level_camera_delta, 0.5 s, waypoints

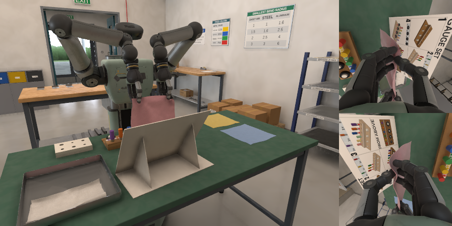R -151 241 979, 18 93 -32, -44 37 82, 0, tips 0 -7 143, 23 3 144, 0 10 147, -23 4 144. L -10 244 1056, 17 93 -33, 43 -37 -82, 0, tips 0 6 142, 23 -6 145, 0 -12 146, -23 -6 145. Base. Camera 537, 0 30 95, 100 0 0

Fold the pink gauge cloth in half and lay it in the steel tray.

R498500499501500501501t500506498i500500500m500492497r500500501 L498500499501500501501t500497499i500499500m500505498r500500500 B504351487
